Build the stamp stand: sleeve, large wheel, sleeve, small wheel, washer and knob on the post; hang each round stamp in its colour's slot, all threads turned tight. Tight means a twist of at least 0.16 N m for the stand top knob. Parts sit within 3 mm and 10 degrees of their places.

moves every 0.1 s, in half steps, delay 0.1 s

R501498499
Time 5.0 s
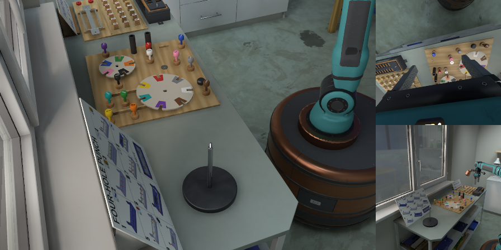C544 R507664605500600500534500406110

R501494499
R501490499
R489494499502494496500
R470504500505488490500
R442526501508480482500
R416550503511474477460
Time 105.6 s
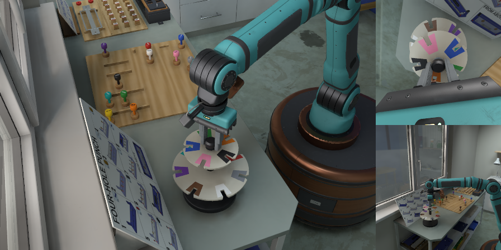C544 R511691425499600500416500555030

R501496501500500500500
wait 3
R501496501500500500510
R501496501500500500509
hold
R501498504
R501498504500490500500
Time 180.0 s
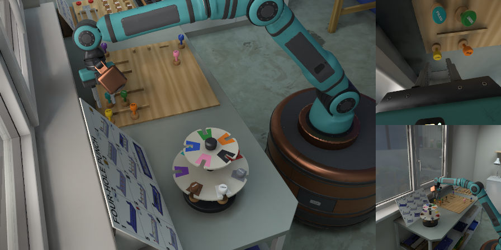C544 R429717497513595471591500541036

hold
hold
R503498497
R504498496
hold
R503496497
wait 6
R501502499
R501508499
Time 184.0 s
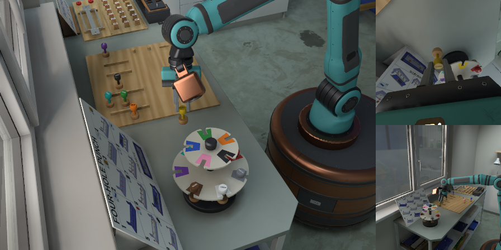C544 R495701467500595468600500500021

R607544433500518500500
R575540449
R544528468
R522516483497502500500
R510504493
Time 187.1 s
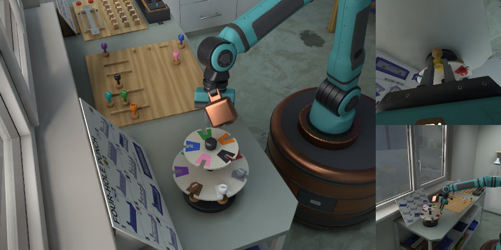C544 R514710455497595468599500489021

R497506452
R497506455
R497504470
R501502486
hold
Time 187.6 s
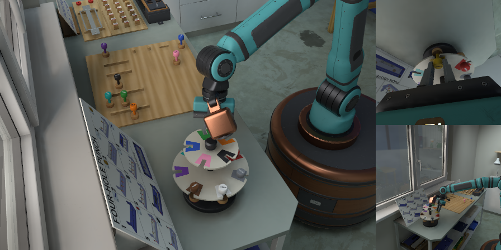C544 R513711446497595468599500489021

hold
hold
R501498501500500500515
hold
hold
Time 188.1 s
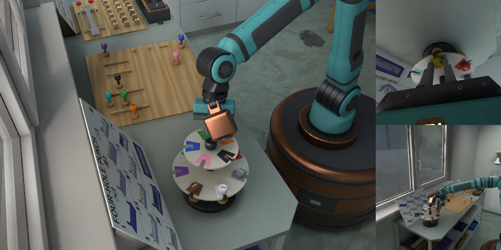C544 R513712445497595468599500489034

hold
R500496503
R501492504
R502484509
R501468516
R493456528
R469456549500496500500
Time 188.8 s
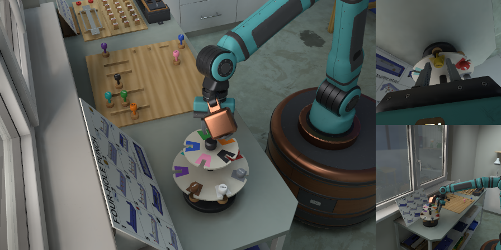C544 R513710446497595468599500489036

R441464572500492500500
R409476596500486500500
R385484609500480500500
R371490617500476500500
R365496616500474500500
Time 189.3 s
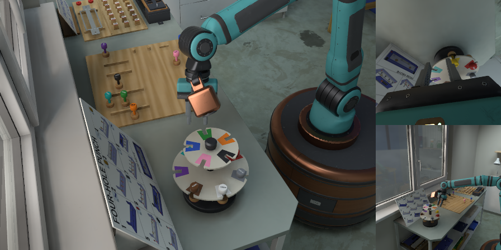C544 R500703461499595467600500496036

R365500616500472500500
R364504615501472501500
R362506613501472501500
R362510613501472501500
R361512612500472500500
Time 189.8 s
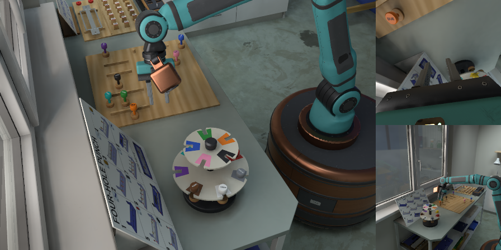C544 R471703484505594468599500516036

R361514612500472500500
R363518610500474500500
R364524609501476501500
R374530600501480501500
R392538586501484501500
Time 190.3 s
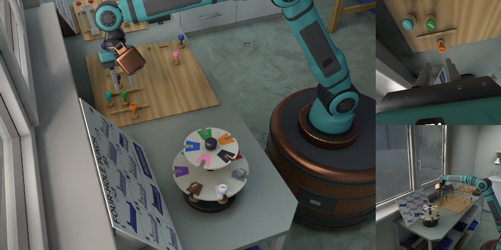C544 R441707507512594469593500535036

R426542558
R459544535501494501500
R482534513
R496520504
hold
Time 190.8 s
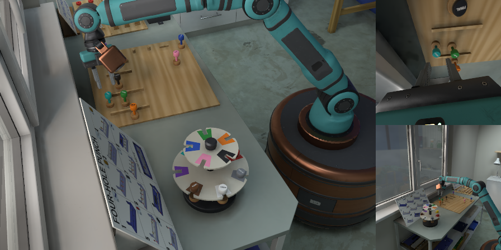C544 R426716519514594470590500543036

hold
R501500499
hold
hold
hold
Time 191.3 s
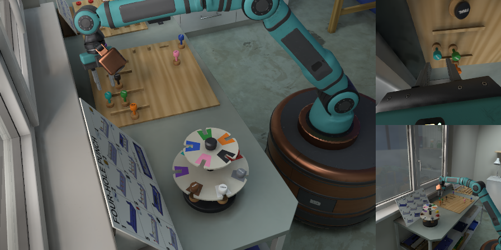C544 R425717519514595471590500543036

hold
hold
R504496496
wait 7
R501502499
R503508497
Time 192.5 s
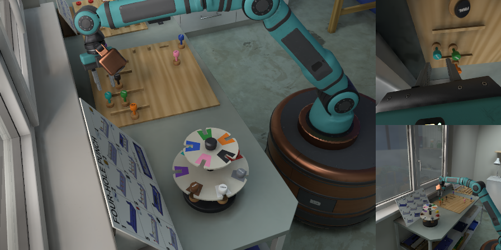C544 R425717519514595471590500543036

R503522497
R502536496
R500540497
R501534499
R503522500
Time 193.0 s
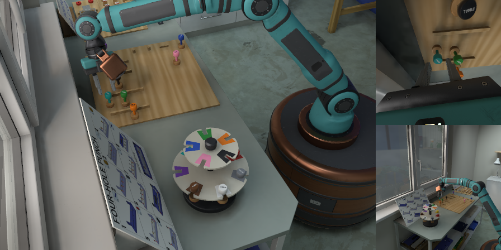C544 R425723518514595471590500543036

R503512500500500500463
hold
hold
hold
hold
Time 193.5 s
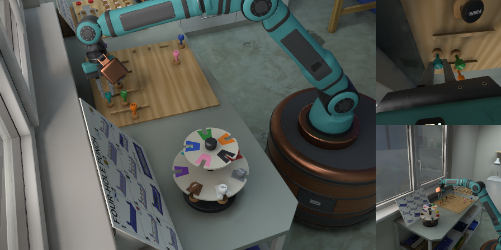C544 R425726519514595470590500543022

R503494497
R504484496
R513464488
R528440477500498500500
R553422455500494500500
R577414433500490500500
R599414413500488500500
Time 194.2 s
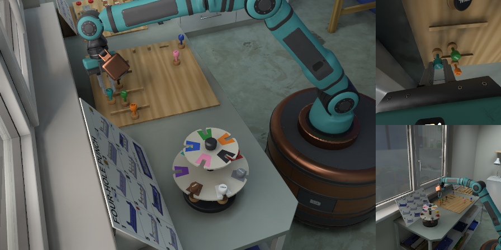C544 R429719515514594471590500544022

R610422404500484500500
R616432396500482500500
R619444390500482500500
R622454387499482499500
R622464385499482499500
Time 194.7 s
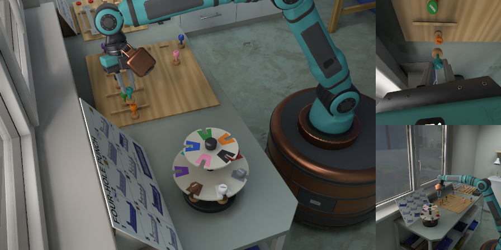C544 R451703496517595473585500553022

R619476382499482499500
R617490379499482499500
R611504375500482500500
R604518374500482500500
R587532376500484500500
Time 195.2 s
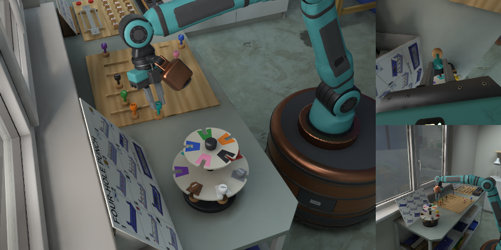C544 R476700471521595475577500564022

R567542383499486499500
R542542406
R522538432499494499500
R509524459
R503512479
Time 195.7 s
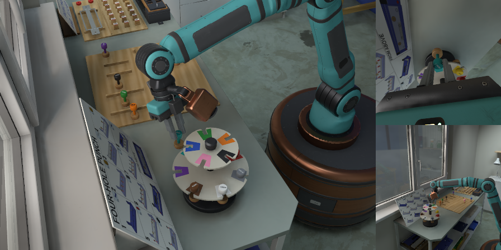C544 R489708449523595478571499571022

hold
hold
hold
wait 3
R500498506
hold
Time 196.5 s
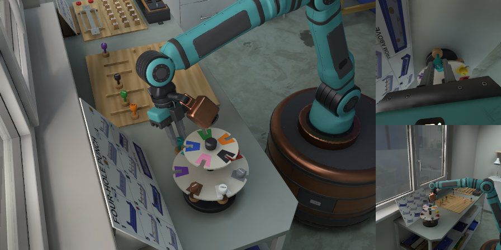C544 R489709446524595477570500571022

hold
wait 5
R504498499
R509500495
R521502484
R530504473
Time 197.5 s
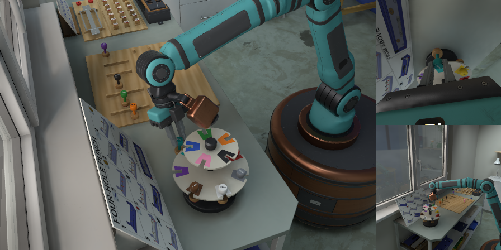C544 R489710446524595477570499571022

R536504468
R531504469
R522504480
R513504491
hold
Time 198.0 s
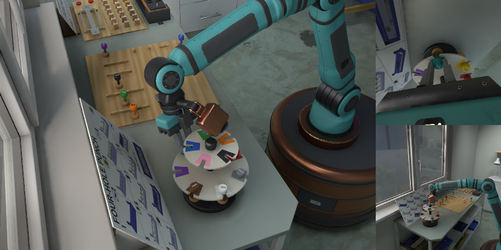C544 R495711440523595478570500571022

hold
hold
R500496503500500500515
hold
hold
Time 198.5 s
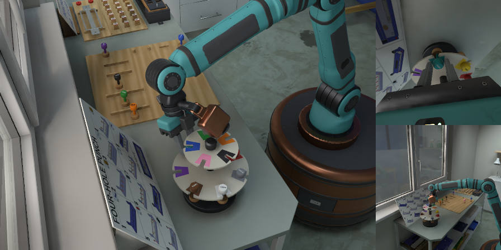C544 R496712440524595477570499571037

R501498501
hold
R500492503
R498484507
R491468514
R485454525
R466446549500502500500
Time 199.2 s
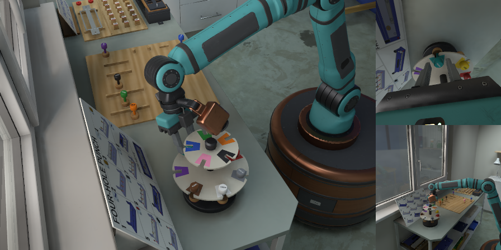C544 R495709441524595477570499571037

R451446577
R436454609500504500500
R427464631500506500500
R420472645501508501500
R420482650501508501500
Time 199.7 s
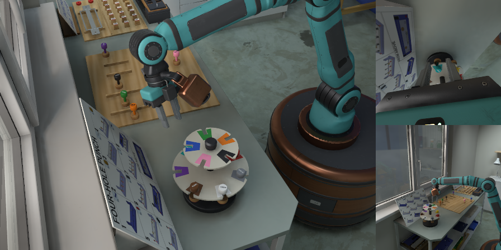C544 R483700459523594477572500569037

R420488653501510501500
R423494653501512501500
R423498653503512503500
R423502653503512503500
R423502653503512503500
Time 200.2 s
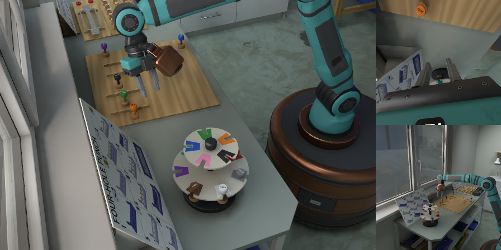C544 R466698491520595475577500564037

R424504655504512502500
R426506653503512500500
R424508652503512500500
R424510652501512501500
R426512653503512503500
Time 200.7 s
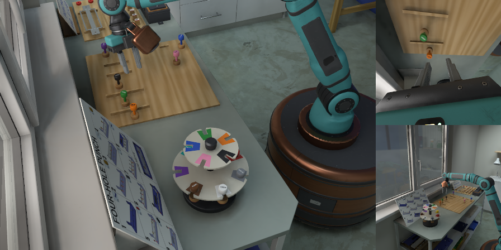C544 R449700522518595475582500557037

R426514653503512503500
R426514653503512503500
R427516652504512502500
R427518652504512502500
R427520649503512500500
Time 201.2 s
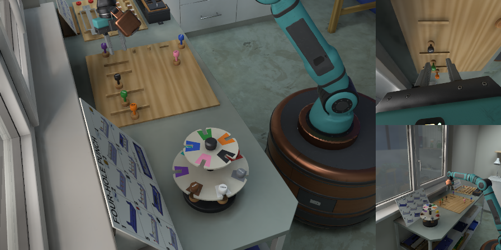C544 R432703554515596475587500549037

R426522651501510501500
R427524649501508501500
R430528646501508501500
R438532631
R449536611501504501500
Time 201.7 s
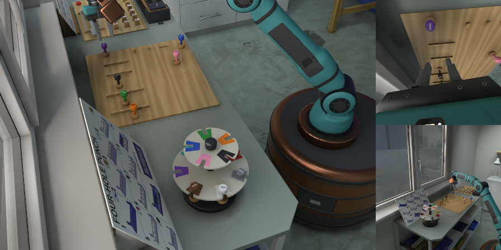C544 R416708586512596474590500543037

R466540573
R484538542501502501500
R495528515
R500518506
R501508501
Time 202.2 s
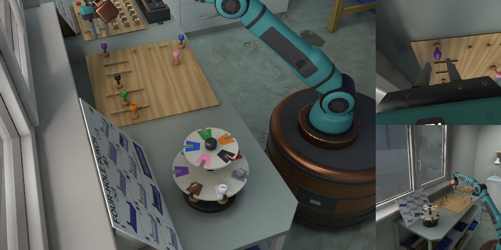C544 R410716598512596474591500542037

hold
hold
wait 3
R504496496
R505496493
hold
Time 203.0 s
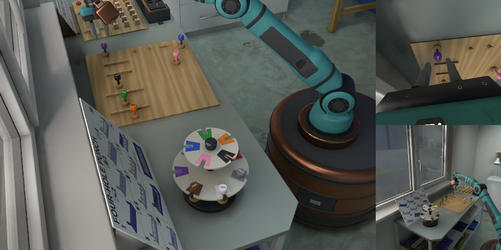C544 R410717598511596474591500542037

hold
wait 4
R501500499
R503506497
R503522497
R503536497
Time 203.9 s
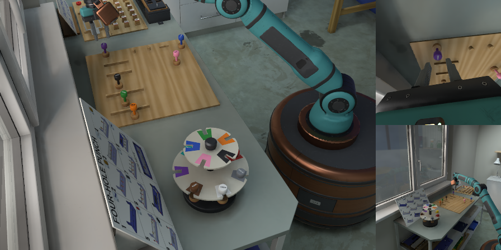C544 R410718597511596474591500542037

R503540497
R503534497
R503522497
R501512499500500500463
hold
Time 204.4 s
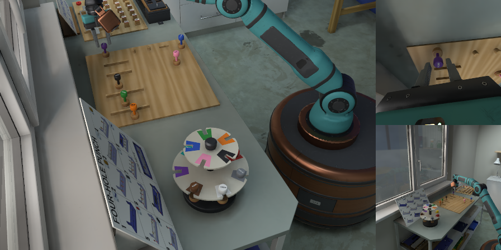C544 R410725597511596474591500542037

hold
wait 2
R503492500
R503484497
R508460485
R513438467501498501500
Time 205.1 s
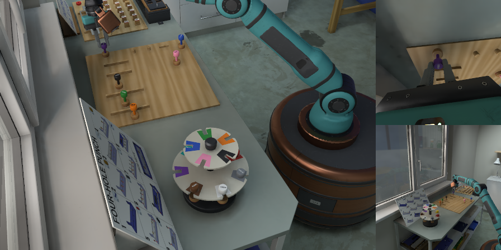C544 R410726597512596474591500542022

R525426429501496501500
R538426393501494501500
R548434362500490500500
R555444348500488500500
R555456343500484500500
